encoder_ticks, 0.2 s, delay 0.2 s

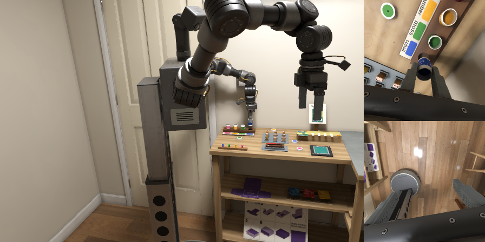R joints -20 137 25 104 -74 41 129, 440 -455 1334, 0 0 -100, 0 -100 0, 110. L joints 80 68 -106 78 -64 2 -81, 446 600 946, 0 0 -100, 2 100 0, 27. Torso joints 883. Base. Camera 117 -1307 1611, -7 94 -32, 100 5 -8
1823,3608,2335,3237,1204,2517,3521,110,2963,2826,836,2934,1315,2067,1129,27,883,0,0,2048

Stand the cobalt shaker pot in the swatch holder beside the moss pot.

1822,3609,2335,3236,1204,2517,3521,110,2957,2824,836,2933,1321,2065,1133,23,883,0,0,2048
